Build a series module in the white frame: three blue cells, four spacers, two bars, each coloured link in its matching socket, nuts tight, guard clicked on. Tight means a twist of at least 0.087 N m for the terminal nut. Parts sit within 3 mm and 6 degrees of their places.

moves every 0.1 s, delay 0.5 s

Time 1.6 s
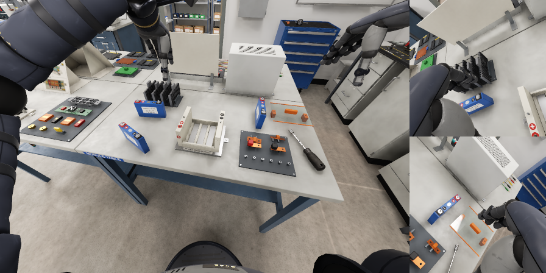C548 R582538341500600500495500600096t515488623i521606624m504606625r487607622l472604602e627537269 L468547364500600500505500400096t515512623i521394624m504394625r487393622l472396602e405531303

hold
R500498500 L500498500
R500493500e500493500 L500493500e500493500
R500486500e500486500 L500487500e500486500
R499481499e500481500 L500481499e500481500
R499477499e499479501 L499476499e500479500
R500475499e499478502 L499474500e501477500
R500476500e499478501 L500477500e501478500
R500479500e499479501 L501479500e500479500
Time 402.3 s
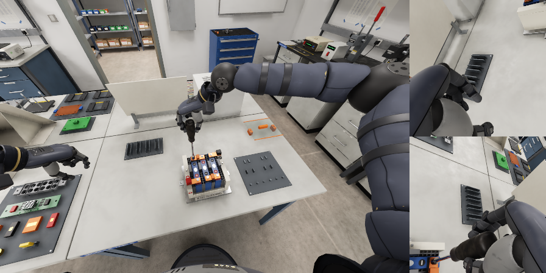C548 R484592343501600500405501532025t514526624i524565626m505567625r490542557l478541552e582536313 L392607309500600500447500415019t515477625i516430625m506457574r490460566l479461559e360559213

R500500501500551500500
R500500500500554500500
R499500500500555500500e449494505
R499500499500556499500
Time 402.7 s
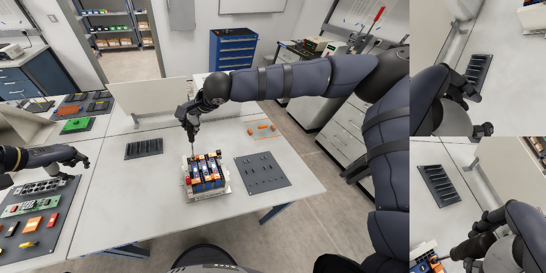C548 R484592343500600500436500577025t514525624i524565626m506567626r490543555l478542551e580529312 L392607309500600500447500415019t515477625i516430625m506457574r490460566l479461559e360559213

R500500499500556499500
R500500499500556500500t504520495i498488496e454509500
R501500500500556500500e460517500
R501500499499556499500e464516498
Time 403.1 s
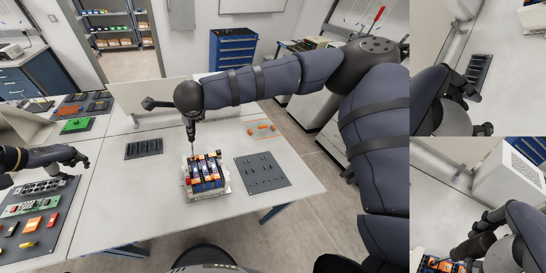C548 R484592343499600500507500600025t514526624i524565626m506567626r490543555l478542551e565527315 L392607309500600500447500415019t515477625i516430625m506457574r490460566l479461559e360559213

R501500499499552500500e468503494
R501500500500542500500e475493492
R501500499500534500500e481493493
R501500499500530500500e483491492
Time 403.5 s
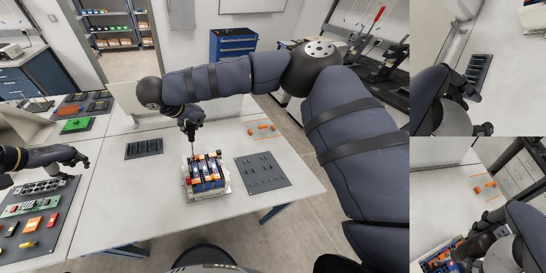C548 R484592343499600501580500560025t514525624i524564626m506567626r490543555l478542551e544528316 L392607309500600500447500415019t515477625i516430625m506457574r490460566l479461559e360559213

R501500500500521500500e486490492
Rt505520494
hold
hold
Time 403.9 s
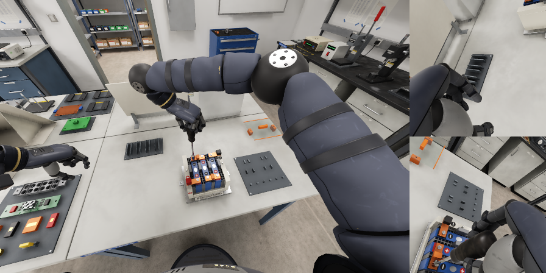C548 R484592343500600501600500493025t514525624i524564626m506567626r490543555l478542551e531530314 L392607309500600500447500415019t515477625i516430625m506457574r490460566l479461559e360559213

hold
hold
hold
R501499500
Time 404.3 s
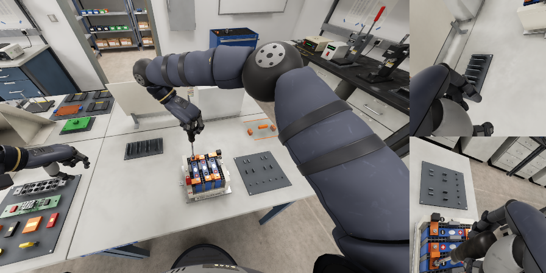C548 R484592343500600501595500469025t514525624i524564626m507567626r490543555l478542551e525527311 L392607309500600500447500415019t515477625i516430625m506457574r490460566l479461559e360559213

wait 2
R501500499500499500500t504518496i497489497m500491497
R501500499500498500500t502508499i499495499m500496499
R501499500500498500500t500499500i500501500m500501500e502503502
R501500500500494499500t500499500i500502500m500502500e504507504
R501501500499476499500t500498500i500503500m500503500e512509507
R500501500499457500500t500497500i500503500m500504500e523511510
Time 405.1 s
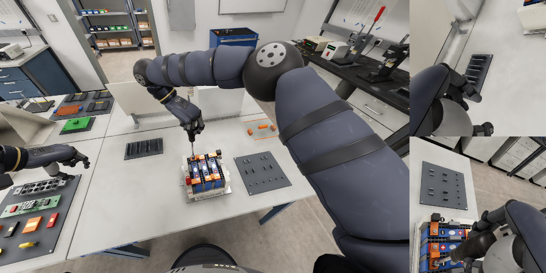C548 R484592343500600501595500470025t515525624i524564626m507566626r490543555l478542551e526527311 L392607309500600500447500415019t515477625i516430625m506457574r490460566l479461559e360559213

R501499500500449500500t500491499i500511499m500508499r500499502l500499501e530508510
R501499499501448500500t500494499i500509499r500498506l500499503e532503508
R500500499500448500500t500497500r500499504e535500506
R500500500500447500500t500501500i499501500m500501500r501497504l501499505
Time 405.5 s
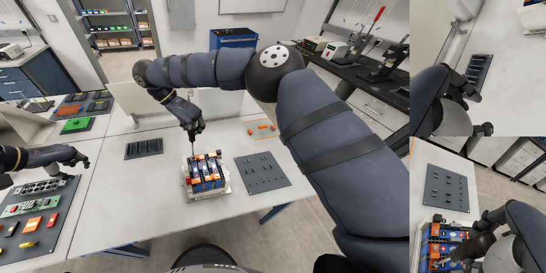C548 R485592343501600501598499480029t515523625i524567626m506569626r490543555l478542551e527528312 L392607309500600500447500415019t515477625i516430625m506457574r490460566l479461559e360559213

R500500500500447500500r501498504
R501500500500448500500t500501500l500500503
R501500500500448500500r500500502l500500502e547497496
R501499500500447500500r499501503l501499502
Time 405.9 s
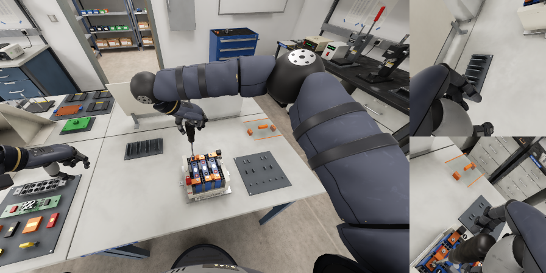C548 R485592343500600500584499554045t515516624i524576625m506576625r490542559l478541553e539531316 L392607309500600500447500415019t515477625i516430625m506457574r490460566l479461559e360559213

R501499499499447500500l501499502
R501500500499449500500e542511492
R500500501499453501500
R500501501499457501500
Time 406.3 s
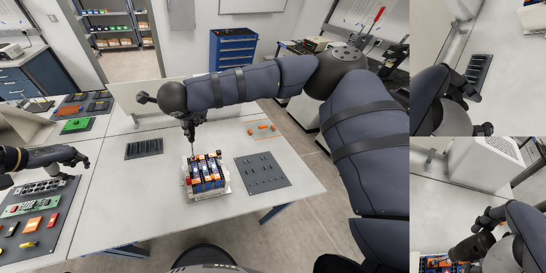C548 R485592343501600501520499598044t515517624i523576625m506577625r491539564l478540557e557530317 L392607309500600500447500415019t515477625i516430625m506457574r490460566l479461559e360559213

R500501501499460501500
R500500501499461500500
R500500501500461500500
R500500501500459500500e492539507
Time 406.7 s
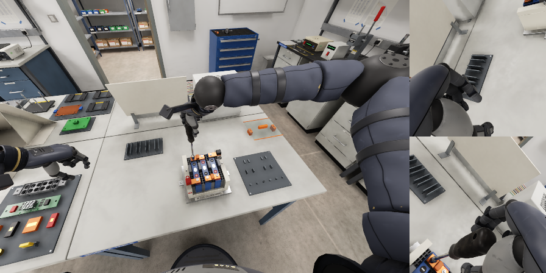C548 R485591343501600501444500583044t515517624i523576625m506577625r490540566l479539560e576532314 L392607309500600500447500415019t515477625i516430625m506457574r490460566l479461559e360559213

R500500501499456500500e482549509
R501501501499453500500e470539510
R500501501500450500500
R499500499500458500500
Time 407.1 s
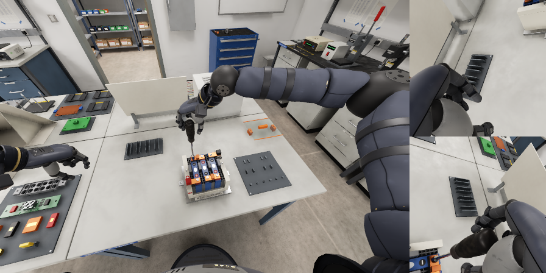C548 R485591343501600501406501535044t515517624i523576625m506577625r490540566l479539560e584539313 L392607309500600500447500415019t515477625i516430625m506457574r490460566l479461559e360559213

R499500499500478500500
R500499499500493499500
hold
R501500500
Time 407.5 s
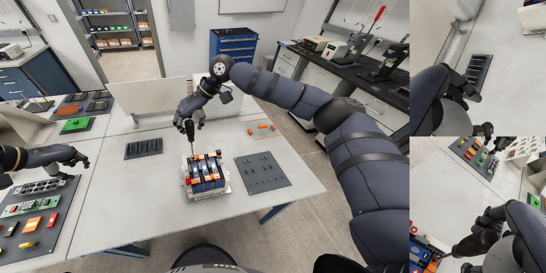C548 R485591343500600500405501468044t515517624i523576625m506577625r490540566l479539560e576556316 L392607309500600500447500415019t515477625i516430625m506457574r490460566l479461559e360559213

Rt500505500i500495500m500495500
hold
Ri500495500m500495500
Rt500503500i500495500m500495500
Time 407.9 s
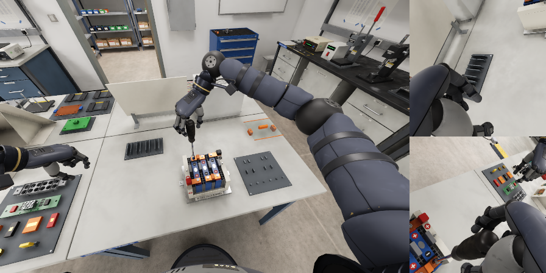C548 R485591343500600500419500442044t515517624i523576625m506577625r490540566l479539560e567558318 L392607309500600500447500415019t515477625i516430625m506457574r490460566l479461559e360559213

Rt500503500i500495500m500495500
Rt500503500i500495500m500495500
Rt500504500i500495500m500495500
Rt500504500i500495500m500495500
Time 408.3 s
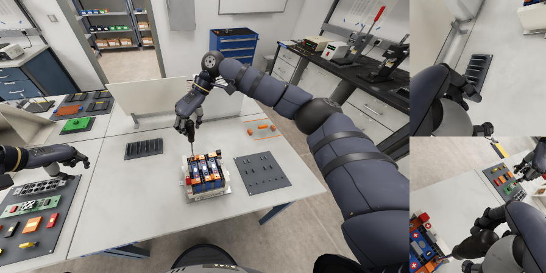C548 R485592343501600500419501442036t515521624i523572625m506572625r490540566l479539560e567558318 L392607309500600500447500415019t515477625i516430625m506457574r490460566l479461559e360559213

Rt500501500i500499500m500499500
Rt501508498i500497499m500497498r500500499l500500499
Rt501518496i499493498m499493497r500500497l500500497
Rt502524493i498489497m499490496l501500497
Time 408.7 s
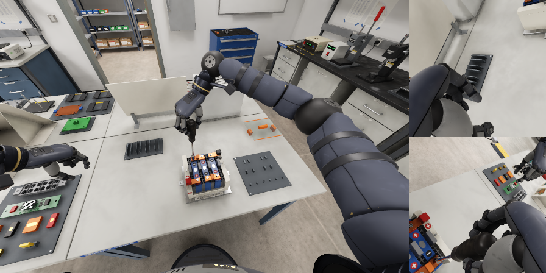C548 R485592343501600500419501442027t515524624i523566625m506567625r490540566l479539560e566558318 L392607309500600500447500415019t515477625i516430625m506457574r490460566l479461559e360559213

R501500500500510500500t502522493i498489496r500500497
R501500500500531500500t502523493i498487496m500487496r500500497l501501497e529496494
R501500500501545500500t502522493
R502500499501548501500m500487495r500500497l500500498
R501500499500544501500t504523493i499489497r500501497l500500498
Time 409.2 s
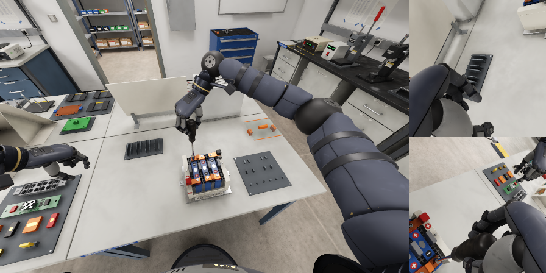C548 R485592343501600500419501442023t515526624i524564626m506565625r490540564l479539558e567558318 L392607309500600500447500415019t515477625i516430625m506457574r490460566l479461559e360559213

R500500500500531501500
R499500501500519501500t506523493r500501497l500501498
R499500501500515500500e505490498
R500500500501515500500
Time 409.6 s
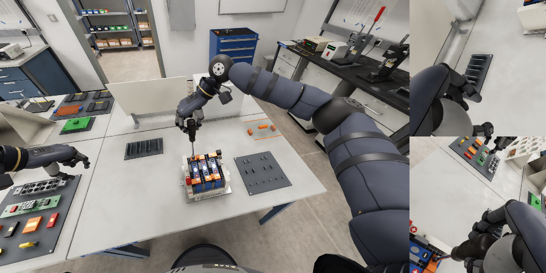C548 R485592343502600501401502487022t513527624i523563625m507565626r490540561l479540555e576556316 L392607309500600500447500415019t515477625i516430625m506457574r490460566l479461559e360559213

R501500500501515500500t507524493r500501499l500501499
R501500500500514500500e500502500 Le500500499
R501500500500514500500
R500500500500497500500t508524493r499501499e500497500 Le500501500
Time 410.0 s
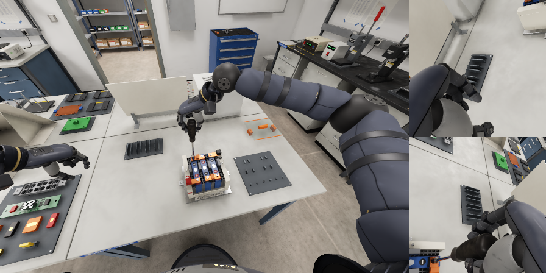C548 R485591343500600500404500529022t512526624i524562625m507565626r490541558l478540552e584552314 L392607309500600500447500415019t515477625i516430625m506457574r490460566l479461559e360559213

hold
hold
hold
hold
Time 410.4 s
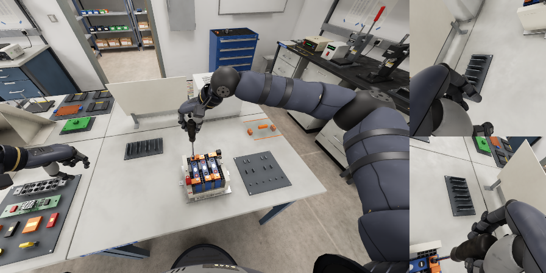C548 R485591343500600501413500549022t513526624i524562625m507565626r490542556l478542551e584550314 L392607309500600500447500415019t515477625i516430625m506457574r490460566l479461559e360559213

R500500500500519500500e498500501
R500500500500538500500
R500500500500546500500
R500500500501549500500
R499500500501550500500t508524492r500501500
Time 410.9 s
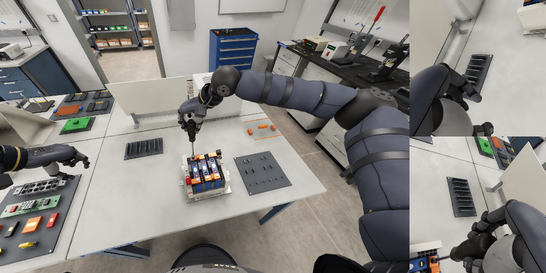C548 R485591343500600501410500544022t515526624i524563626m507565625r489542556l478542551e584549313 L392607309500600500447500415019t515477625i516430625m506457574r490460566l479461559e360559213

R499500501500550500500
R500500501500550500500e455494508
R500501500500549500500t511524492m498486494e454480504
R501500499500539499500e462473500
